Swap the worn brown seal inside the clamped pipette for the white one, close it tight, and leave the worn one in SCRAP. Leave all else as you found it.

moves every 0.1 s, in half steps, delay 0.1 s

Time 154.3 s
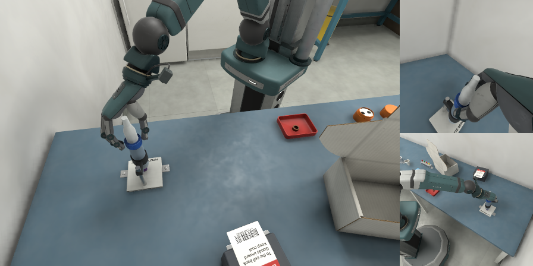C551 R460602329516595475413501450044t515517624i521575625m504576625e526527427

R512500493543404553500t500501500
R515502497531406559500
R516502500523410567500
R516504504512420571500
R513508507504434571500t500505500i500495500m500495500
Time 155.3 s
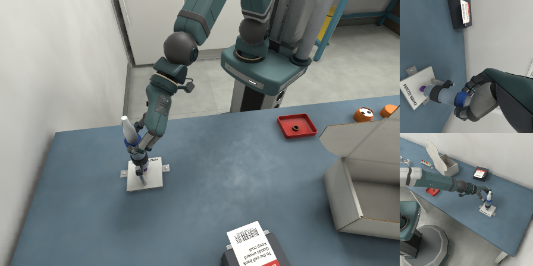C551 R461602330431571489519502402036t515520624i521572626m504571626e533523430

R491494494502542447500t502520495i499490497m501495497
R489494495498556440500t503532490i499483494m501492496
R489492495492568437500t504534489i499481494m501491497
R486494497482580438500t504534489i499480494m500489497
R485494501473588442500
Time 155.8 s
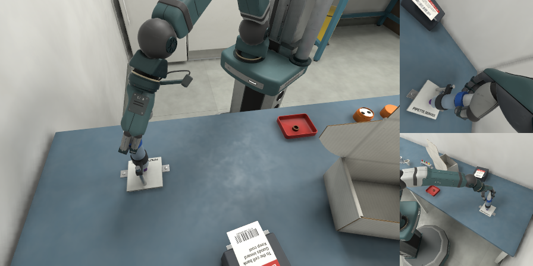C551 R461602329473596509477502403032t515522624i521569625m504569624e527528424

R488496505463592448500
R488498509456592453500
R490498514448586459500
R492502517442576466500
R496502518442562474500
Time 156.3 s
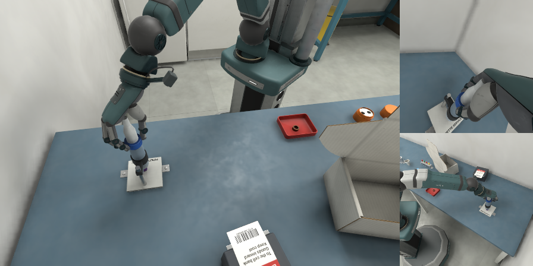C551 R460602329515597481418502443031t512522624i522567625m504570625e526527427

R498504518445550481500t511533489m500487496
R498506516452536487500
R496506516463524493500t516532489m500485495
R494504515478514497500
hold
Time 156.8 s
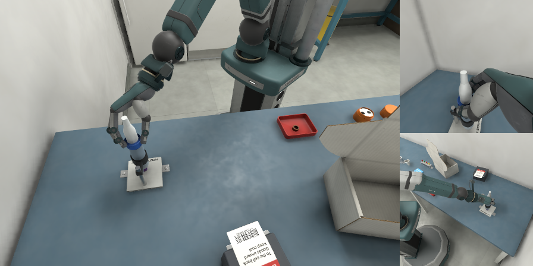C551 R460602329511571430401502486030t512524624i522567625m504572625e530523433

hold
Rt508524493i498486495m500488497
Rt503508498i499495498m500496499
Rt500499500i500501500m500501500
Rt500497500i500503500m500503500
Rt500496500i500504500m500505500
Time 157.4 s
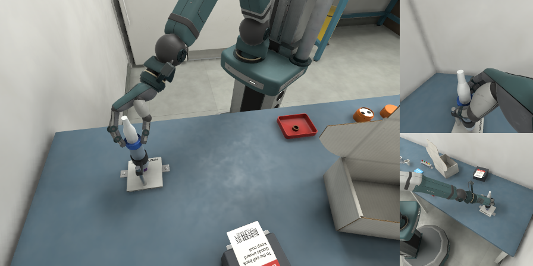C551 R460602329510568427401502488033t512523624i522569626m504573625e530523433

Rt501494500i499508500m500506500
Rt502494500i499506500m500502500
R502502500t502497500
R502500500t502495500i500505500m500504500
R501492506t501489500i500512500m500511500
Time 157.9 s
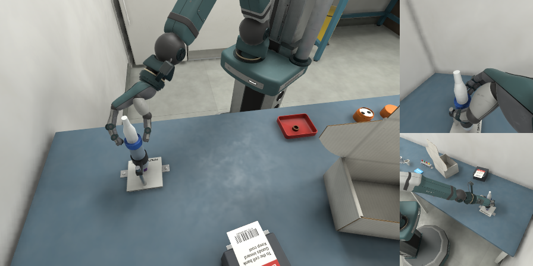C551 R459602330510568427401502489048t514515624i521578626m504578625e530523433

R498482518
R496466536500504502500
R492448550499506504500
R492430560501506502500
R493420558501506502500
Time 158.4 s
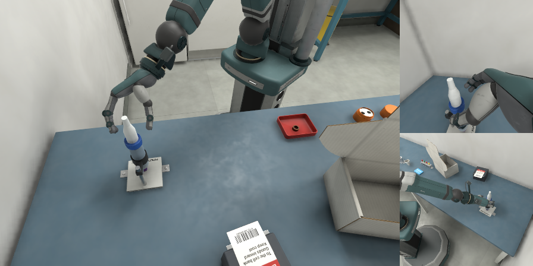C551 R459595337507568427400501491070t515504624i521589626m504589625e534520440

R494422552500506502500
R494430542500506500500
R496448528
R496468516500502500500
R499486506
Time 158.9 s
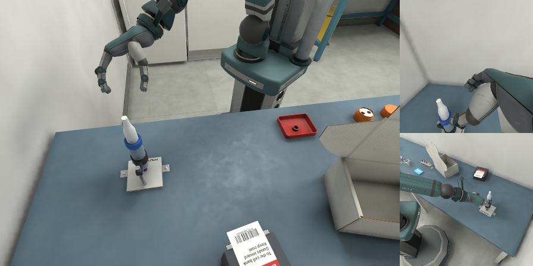C551 R457576349502568427400500497070t515504624i521589626m504589625e543515451

R500496502
hold
hold
hold
hold
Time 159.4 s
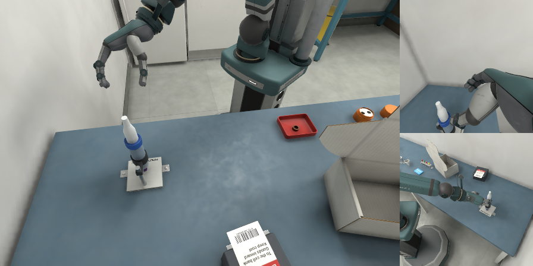C551 R457574350502568427400500497070t515504624i521589626m504589625e544515452

hold
hold
hold
hold
hold
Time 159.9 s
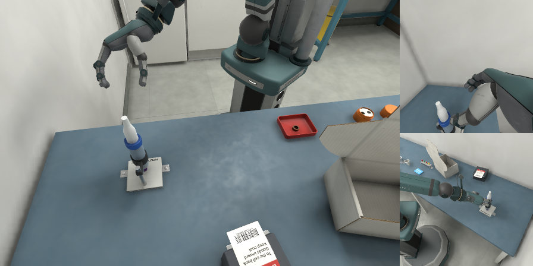C551 R457574350502568427400500497070t515504624i521589626m504589625e544515452

done
